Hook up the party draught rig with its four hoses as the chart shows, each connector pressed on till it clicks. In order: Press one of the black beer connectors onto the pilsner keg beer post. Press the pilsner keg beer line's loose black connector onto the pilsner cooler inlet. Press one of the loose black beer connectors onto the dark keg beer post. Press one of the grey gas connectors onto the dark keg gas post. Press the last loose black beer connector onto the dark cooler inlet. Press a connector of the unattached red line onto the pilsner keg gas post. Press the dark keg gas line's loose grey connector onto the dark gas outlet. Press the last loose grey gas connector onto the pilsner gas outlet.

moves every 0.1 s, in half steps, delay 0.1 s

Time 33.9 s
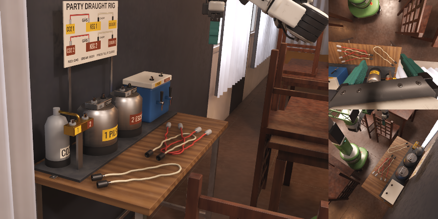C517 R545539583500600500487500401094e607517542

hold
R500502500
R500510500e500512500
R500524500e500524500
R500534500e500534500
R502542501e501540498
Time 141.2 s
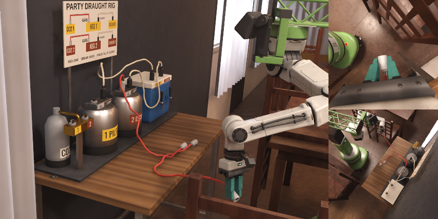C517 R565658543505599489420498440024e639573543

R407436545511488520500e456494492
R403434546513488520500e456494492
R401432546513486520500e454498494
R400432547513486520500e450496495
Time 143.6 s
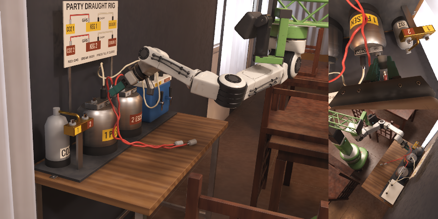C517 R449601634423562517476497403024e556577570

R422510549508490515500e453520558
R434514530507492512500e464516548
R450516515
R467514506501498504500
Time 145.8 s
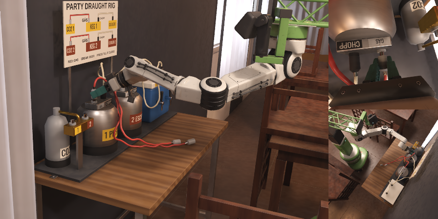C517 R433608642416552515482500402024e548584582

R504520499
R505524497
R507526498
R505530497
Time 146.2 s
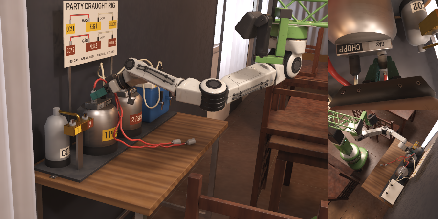C517 R433610642416551516482500402024e548586582

R507528498
R505530497
hold
hold
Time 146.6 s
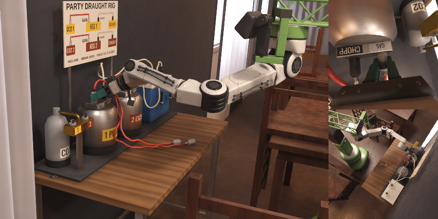C517 R433610642415551516482500402024e549586582

R505526497
R505520497
R505516497
R504510499e496490501
R504506499e496486499
R502500499
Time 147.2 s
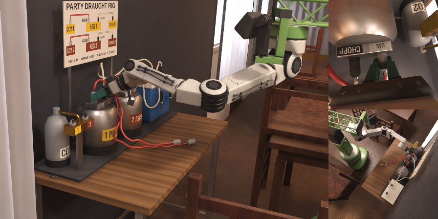C517 R433610642416552515482500402024e548585582

R503494497
R503490497
hold
hold
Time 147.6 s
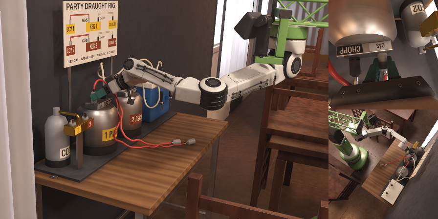C517 R433610642417554515482500402024e548584583

R502498501
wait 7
R500498500500500500515
R500498500500500500514
hold
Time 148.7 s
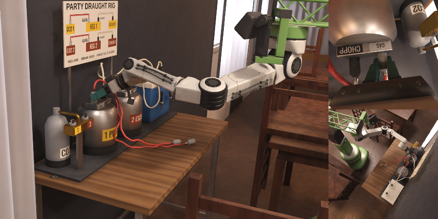C517 R433610642417554515482500402024e548584583

hold
hold
hold
R502500501
R511492499
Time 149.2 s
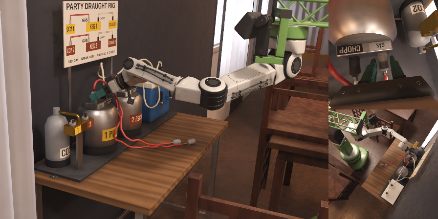C517 R433610642417554515482500402038e548584583

R524480494
R541476495501498496500
R554482498503496490500
R568504510506492479500e511490482
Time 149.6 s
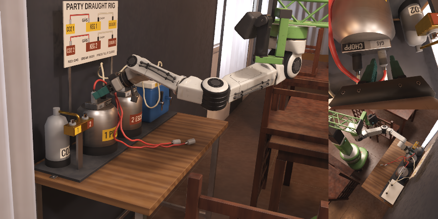C517 R439607641418555515483501401038e551583578

R579530523508486465500e499490498
R586550534511482453500e488496513
R589560539512480447500e484502522
R592562542512478447500
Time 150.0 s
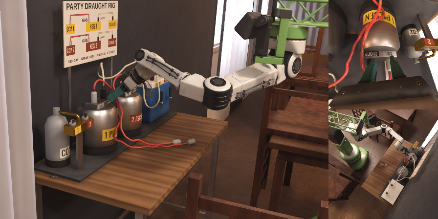C517 R456613646433574511495510401038e550582579

R592564544511478445500
R592562542511480445500
R590558541512480447500e485522531
R592556544512480447500
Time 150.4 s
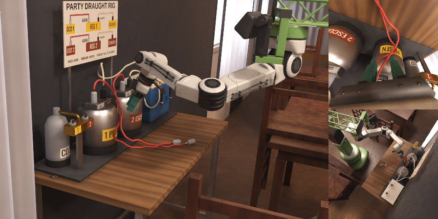C517 R472624653459591509513516402038e547585584

R594556544512480447500
R596556545513480445500
R594554544511478445500
R593552546511478445500e506550533
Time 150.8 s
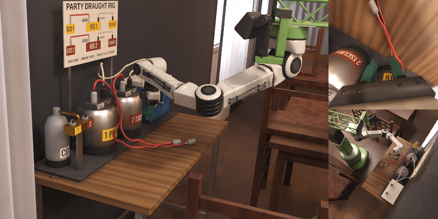C517 R494637663498599515535515408038e546596592

R593552546512480447500e513554528
R582552541511482451500
R569554535510482455500
R548548523508486463500
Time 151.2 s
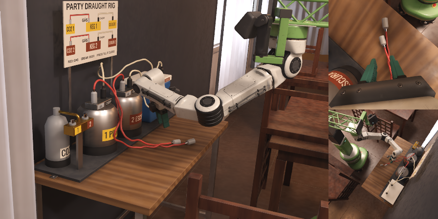C517 R510647671528593523550507414038e549605596

R526542511507490475500
R511526505503496488500
R505510504501498496500
hold
